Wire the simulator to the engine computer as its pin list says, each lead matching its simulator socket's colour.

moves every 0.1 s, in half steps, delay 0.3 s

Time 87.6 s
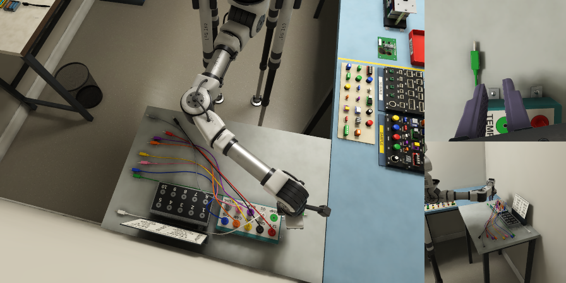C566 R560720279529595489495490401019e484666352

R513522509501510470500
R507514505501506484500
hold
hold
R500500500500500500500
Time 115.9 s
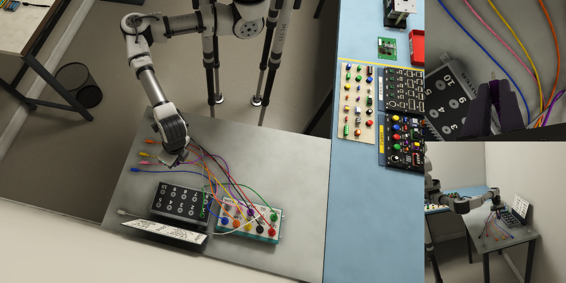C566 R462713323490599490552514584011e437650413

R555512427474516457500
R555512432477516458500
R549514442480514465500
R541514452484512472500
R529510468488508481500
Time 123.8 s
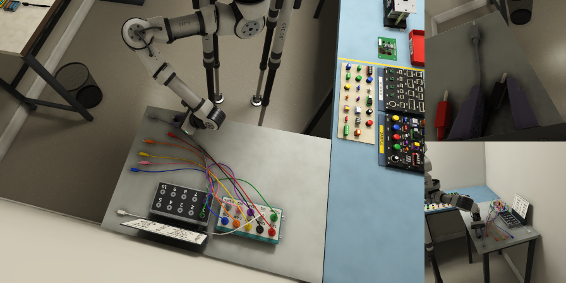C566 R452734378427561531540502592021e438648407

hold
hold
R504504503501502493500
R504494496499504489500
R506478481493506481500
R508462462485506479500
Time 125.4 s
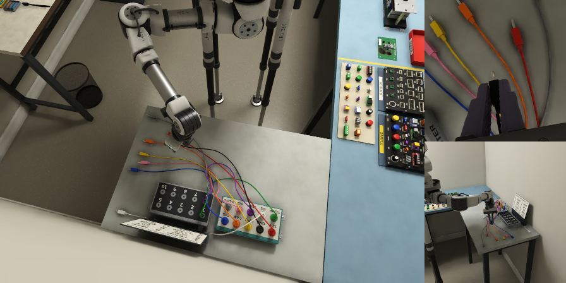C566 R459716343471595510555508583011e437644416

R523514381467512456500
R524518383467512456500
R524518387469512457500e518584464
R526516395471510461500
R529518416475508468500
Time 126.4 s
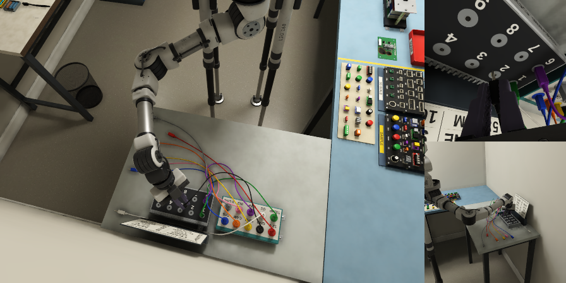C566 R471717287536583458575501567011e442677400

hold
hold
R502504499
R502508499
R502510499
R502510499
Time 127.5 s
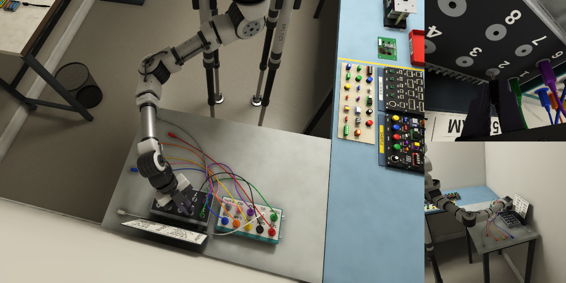C566 R473720284540579454576500565011e444681400

R501512502
R501522502
R501534502
R503538501
R503536501
R502530499
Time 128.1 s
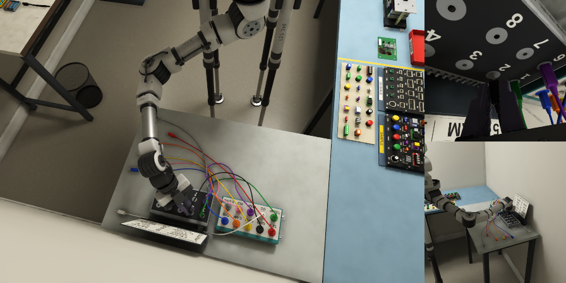C566 R473722284540579453576501565011e444682400

R503510501
R503500501
R503496501
hold
hold
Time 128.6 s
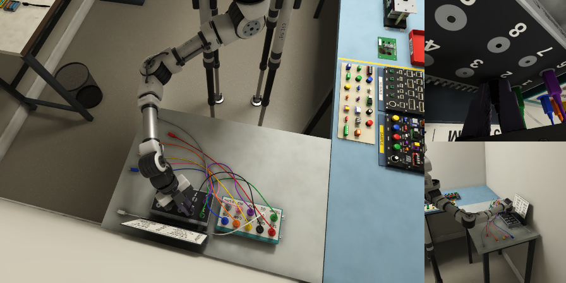C566 R473723284540578453576501565011e444683400

R503496501500498500510
R503496501500498500508
hold
hold
hold
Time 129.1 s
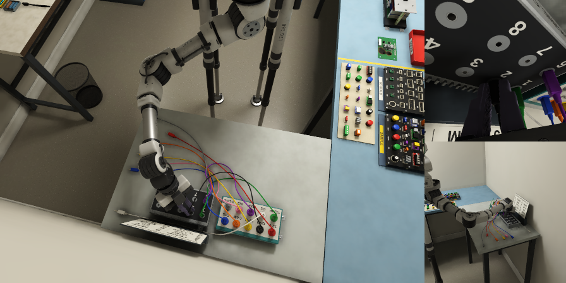C566 R473723284539580454576501565011e444682400

hold
R498496501
R496490504
R490480512
R484470522504500503500
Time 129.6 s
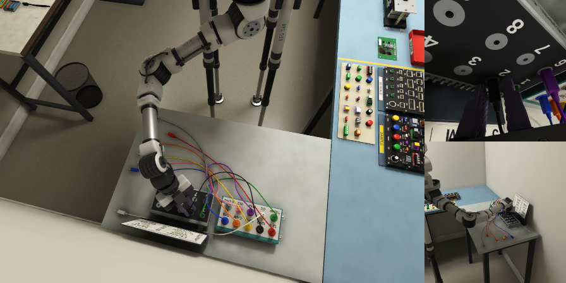C566 R474723284540580454575500566019e444682400

R481468539510498511500
R479474556516496519500
R476484573523492529500
R473490585527490536500
R473494592531490540500
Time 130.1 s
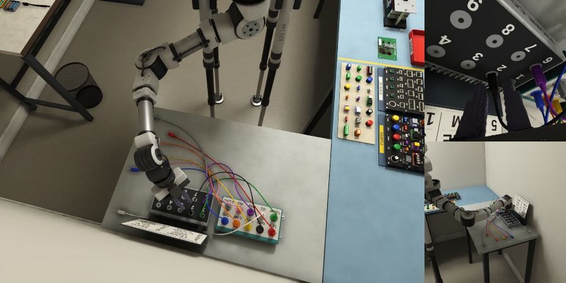C566 R470717290536584458575501566019e442677403

R474494594532490542500e490432516
R475496593532490542500e493440513
R476500590534490541500e498442505
R477502588534490541500e502442499
R478506585534490541500e505444493
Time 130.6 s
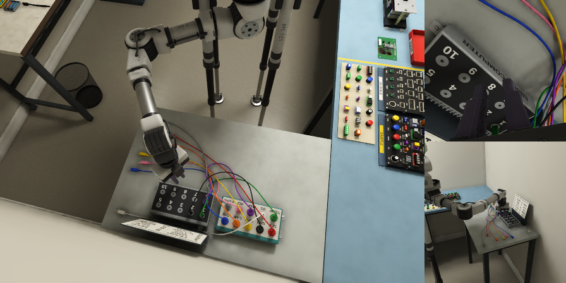C566 R464715313507598484567508573019e437660409

R479508582534490541500
R480510580532490542500
R481510577531490540500
R481512574531490540500
R484518571530492537500e517468467
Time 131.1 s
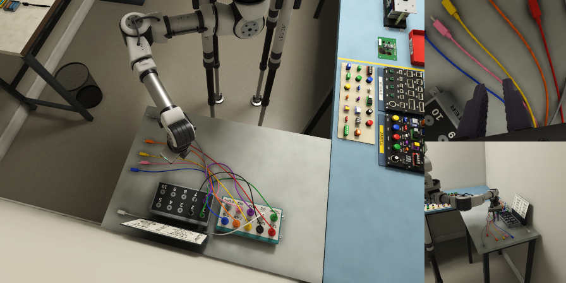C566 R458716336470595512558508581019e438646409

R485528564527492531500e520468461
R486536556523494529500e516490461
R489540548519494524500e512514462
R492538538514496520500
R496526527511496512500
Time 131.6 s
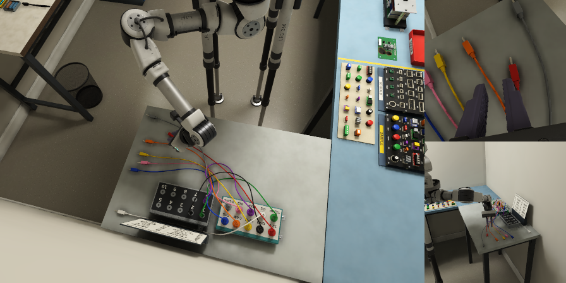C566 R453722355440574531549503587019e442637402

R499516516505498506500
hold
hold
hold
R493508499500502500500
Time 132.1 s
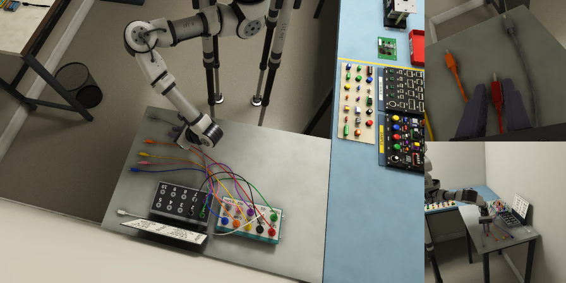C566 R452729363430562536546500589019e443641395

R487516502500504500500
R486524503502504499500
R490526503
R494522501500502500500
R498516501
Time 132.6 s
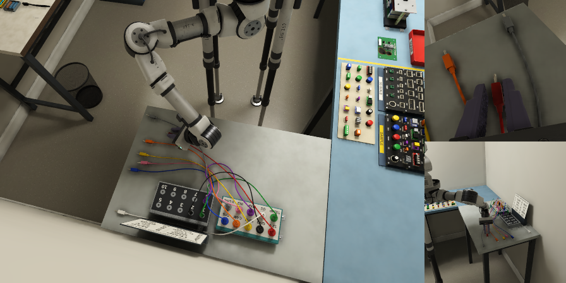C566 R450731363431562537547500588019e443642395

R500510500
hold
R500508500500500500481
hold
hold
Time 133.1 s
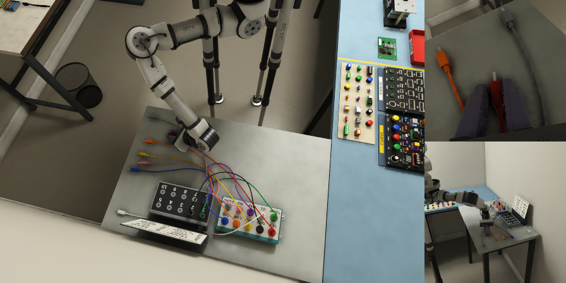C566 R449735363431561538549500587019e443645395

hold
hold
hold
hold
hold
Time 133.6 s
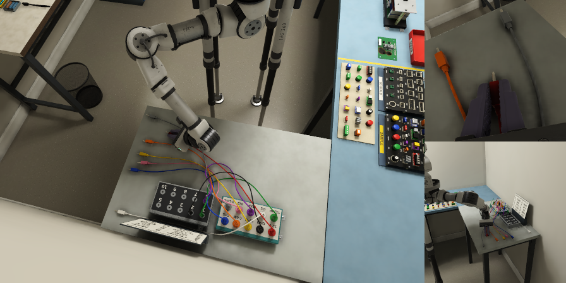C566 R449735363431560539549499587011e443645394

R499500494496500496500
R501490488491500491500
R504474482488502486500
R510458475484504481500
R515454459479506472500
R519456444475508468500
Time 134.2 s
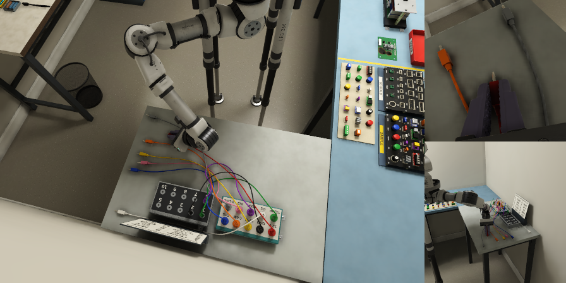C566 R449733362434565537549501587011e443644396

R523458430472508463500
R527460421469508460500
R529462416468508458500
R531464415468508458500
R529472416468508458500
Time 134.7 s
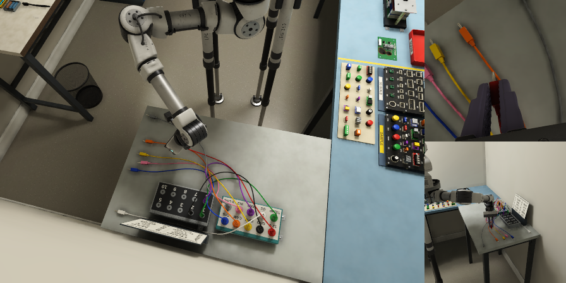C566 R454721348457587524555505583011e440638406

R530484418467508461500
R528498419467508461500
R529508420468510458500
R529514420468510458500
R529514420469508460500e499584503
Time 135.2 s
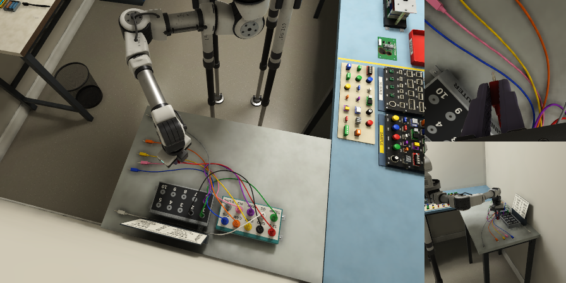C566 R462714325493600497563507577011e437644411

R531514424469508462500
R532514430470508463500
R531514442476506470500
R531514455481504476500
R525510469487504484500
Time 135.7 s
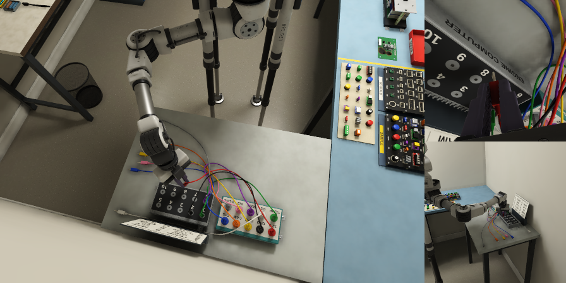C566 R470716304528591469571503570011e437664411

R515506481491502491500
R507502492
R504502498499500498500
hold
hold
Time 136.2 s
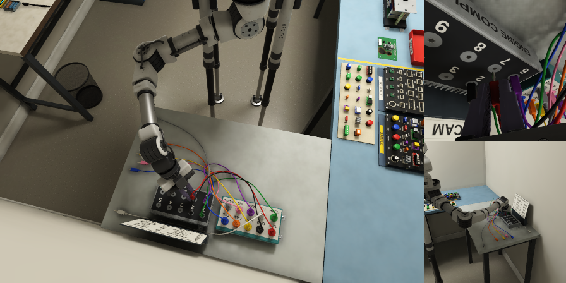C566 R475719295541580456574500568011e439676410

R503504501
R504510500
R503514501
R501518502
R501526502
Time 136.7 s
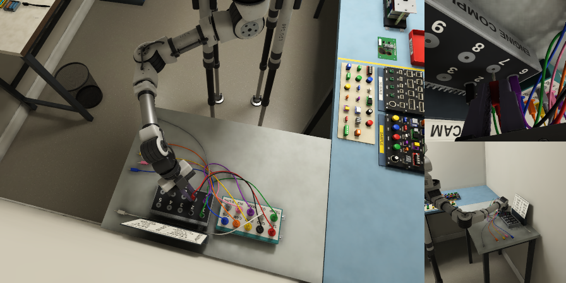C566 R476719295541580456574500568011e439677410

R501536502
R501538502
R501534502
R500514500
R500500500
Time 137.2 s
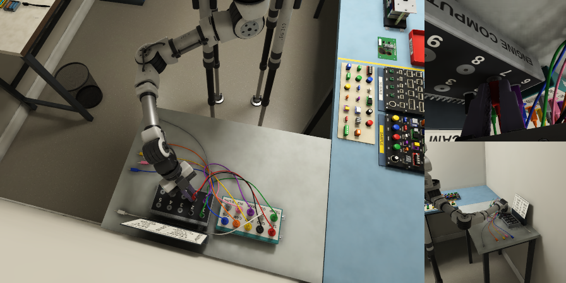C566 R476723295541579454574500567011e440679410

R502498499
hold
hold
R500498500500500500510
R501498502500500500508
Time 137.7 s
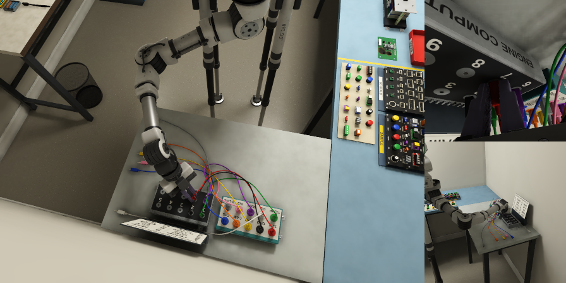C566 R476724295541580455574500567011e440679410

hold
hold
hold
hold
R498496501
R496490504
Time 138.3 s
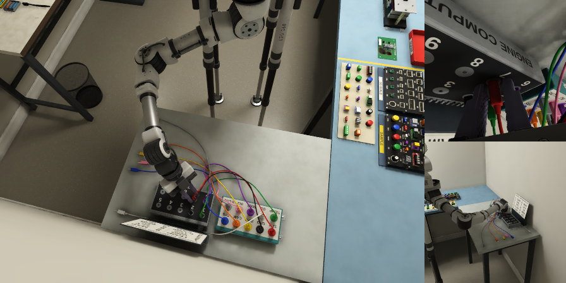C566 R476724295541580455574500567019e440679410

R489480510501500502500
R481470516502498504500
R469468522505496511500
R457474526511492521500
R447482529518488531500
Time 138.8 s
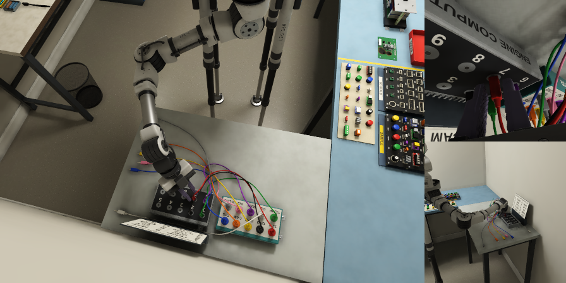C566 R475721297540580456574500568019e439678411

R439492531522484538500
R433496532523484542500
R432494534523484545500
R434494533523484546500e505444479
R435496531525482546500e508450480
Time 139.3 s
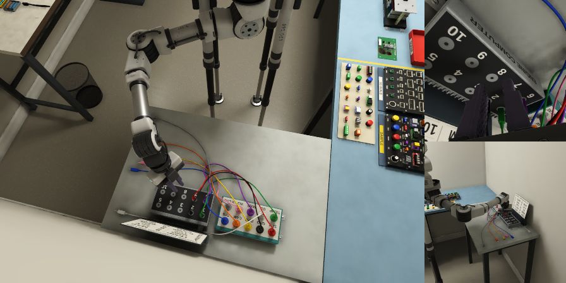C566 R460716305519595473564509576019e437661409

R437502530524484544500
R440504528524484544500
R445506528524482544500
R445508528523482545500
R445510528523484545500
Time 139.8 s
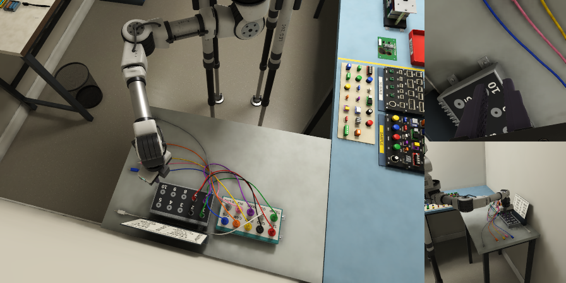C566 R443716314481598495546514588019e439647404

R446510525523484545500
R449514523523484542500
R452522524523484540500
R455532523519486537500
R459540521517488534500
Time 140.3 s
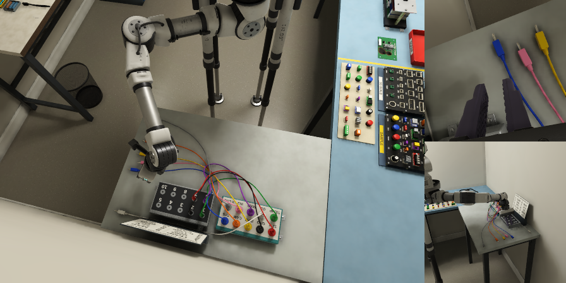C566 R430718320447585507529510595019e442641399

R468540516514490527500
R480530510509494518500
R489516505505496509500
R495506503502498504500
hold
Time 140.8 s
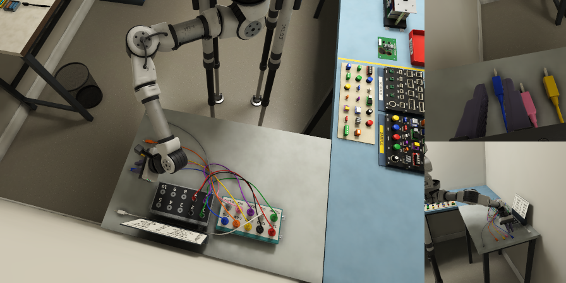C566 R420727325424564512516501599019e444643393

hold
hold
R493506499500498500500
R486514498500496500500
R484522499500496500500
R487526500
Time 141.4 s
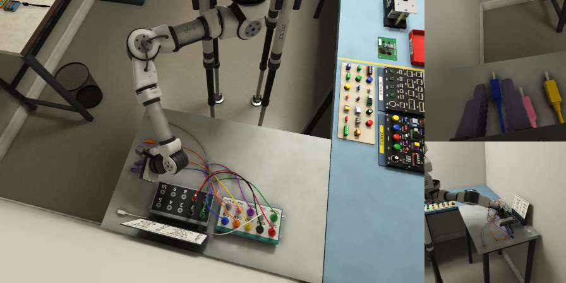C566 R419729326422561512515500599019e445644391

R491524500500498500500
R496518500
hold
hold
R500504500500500500481
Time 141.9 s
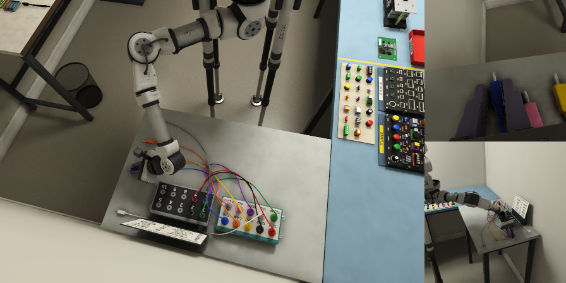C566 R415734326422561510513500599019e444647392

hold
hold
hold
hold
hold
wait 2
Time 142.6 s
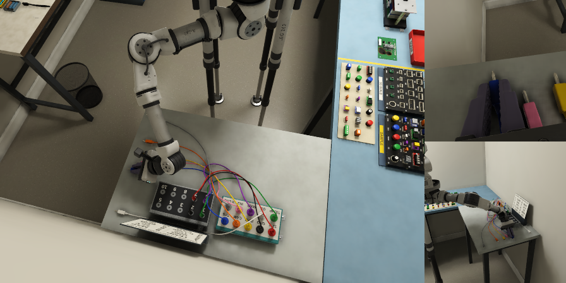C566 R415735326421561510513500599011e444648391

R503496496497500495500
R507486492495502489500
R512468489491506482500
R521456483487510475500
R530452476484514468500
R542458468481516463500
R548460462478518457500
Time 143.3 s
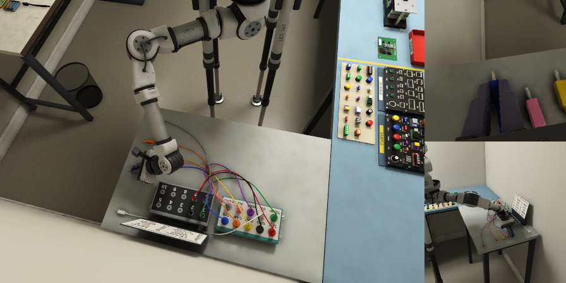C566 R417732324426567509515502599011e443646394

R554462457477518455500
R556464456477518454500
R558466455477518454500
R558474455477518454500
R558486455477518454500
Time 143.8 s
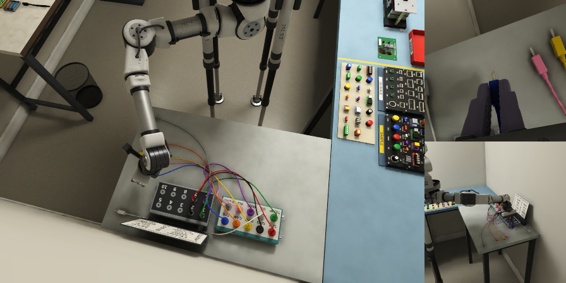C566 R428720316455589504531512594011e442643398

R556500456475518454500
R555508459475518454500
R555512459477518454500
R556512456477518454500
R554512457477518455500
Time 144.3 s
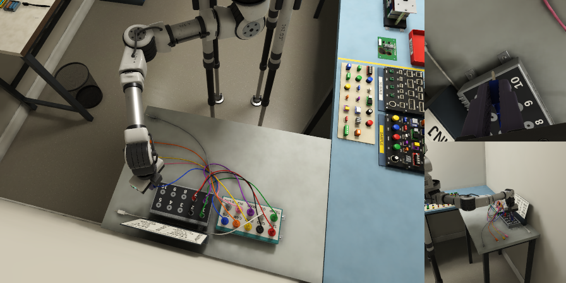C566 R443714304495599487552514584011e440651400

R551512459477516460500
R545512460480514465500
R539512462486512471500
R529510472490508480500
R518506482494504488500
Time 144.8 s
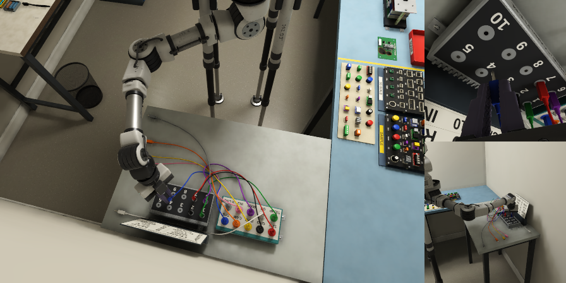C566 R457717292530589465569506572011e440667402

R507502492
hold
hold
hold
R502504499
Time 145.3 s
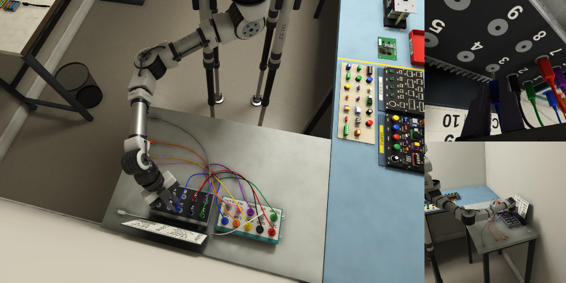C566 R463719286541579455574500567011e441675401

R503510501
R503514501
R500516500
R500528500
R502538499
R502538499
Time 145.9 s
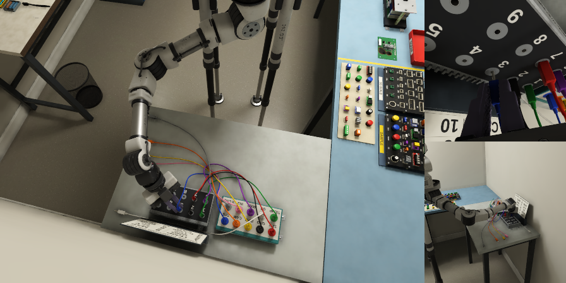C566 R464720286541580455574500567011e441676402

R502534499
R502514499
R502500499
R502498499
R502496499
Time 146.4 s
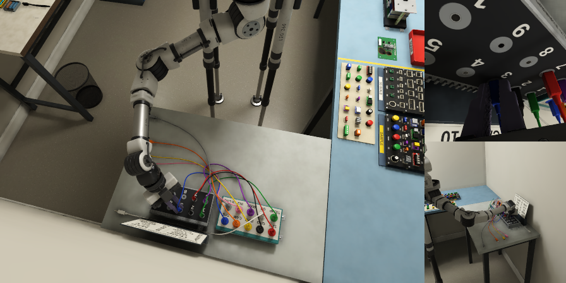C566 R464723286541578454574501567011e442678402

hold
hold
R502498499499500498510
R502498499499500498508
hold
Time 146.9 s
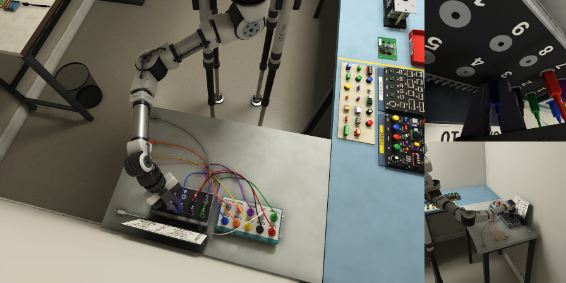C566 R464723286541580455574500567011e442677402

hold
R500498500
hold
R497496504
R495490507
R489478510499500503500
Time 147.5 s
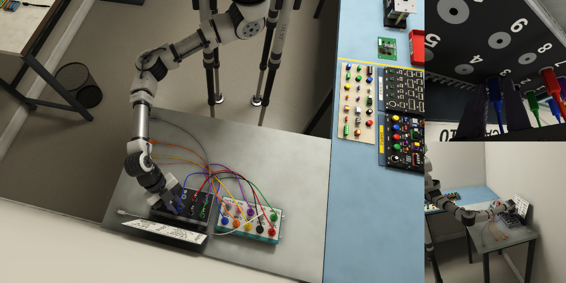C566 R464723286541579455574500567019e442677401

R480468514501496506500
R469468514503490514504
R458476510505484524500
R453486504506478535508
R447492502507472541500
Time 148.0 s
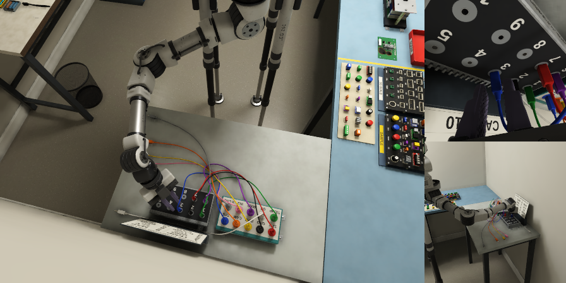C566 R461718288539581456573502569019e441675403

R446496500509470545512
R444496499510470546500
R443496498510470546503
R443496498510470546500
R447500498508470547500
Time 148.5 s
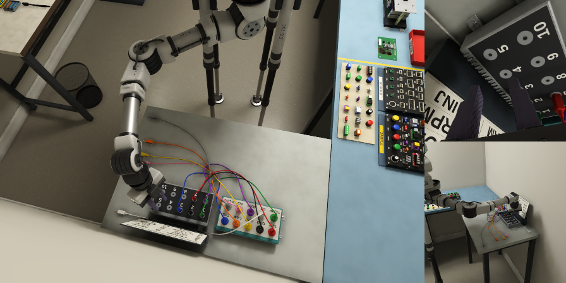C566 R448715289518593469551519584031e441663398

R450506498507470546500
R453512499509470545500
R453512499510470546500
R454514498508470547500
R456512497507470546500
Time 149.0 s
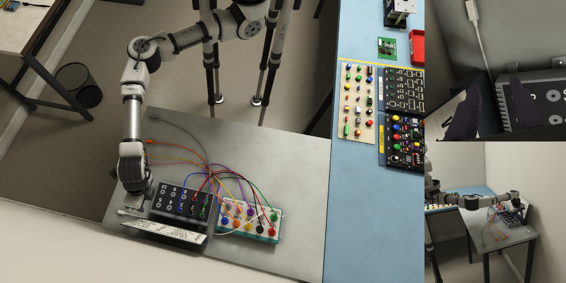C566 R433716289485596477516526595034e444653392

R456514497509470545500
R455518496510470546500
R456528497507472546500
R458538497506472544500
R465538497506476535500
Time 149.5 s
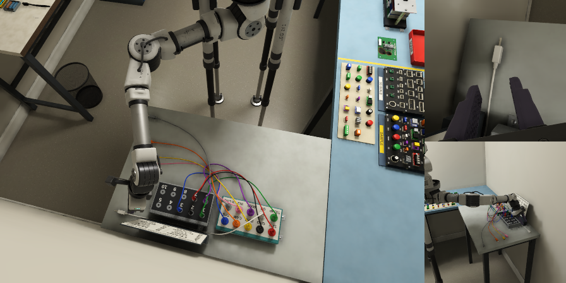C566 R421720288452584476480516597034e445649389

R477530498505484524500
R487518500503490514500
R494506501
R498500501
hold
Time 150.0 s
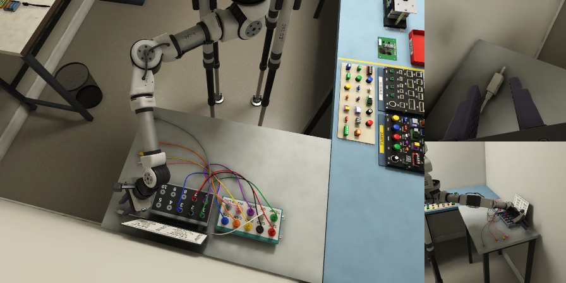C566 R412729288433567468457500590034e446652387

hold
R496504496500502500500
R488508490
R485514488500504500500
R482518487
R487520491
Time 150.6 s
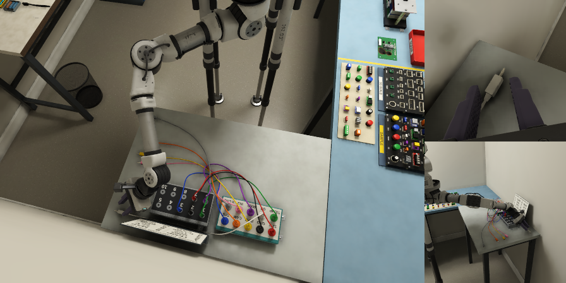C566 R411729287433567468457500590034e447653387

R491520496
R498518496
R499514498
hold
hold
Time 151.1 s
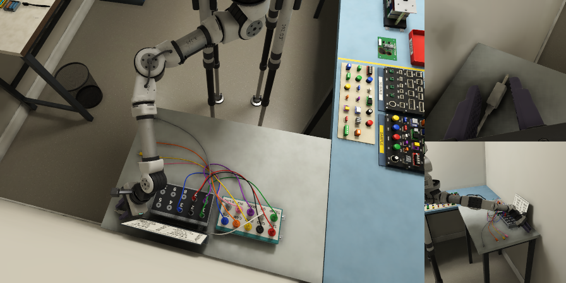C566 R408734285432567469459500591034e448657384

hold
R498504501500502500466
hold
hold
hold
hold
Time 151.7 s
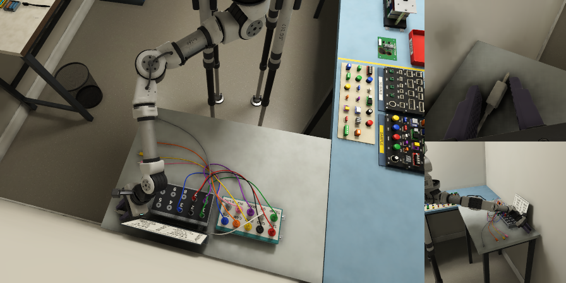C566 R408735284432567469459500591034e448658384

R500504500
hold
hold
R503496501500502496500
R508486503499506489500
R515468504497512481500
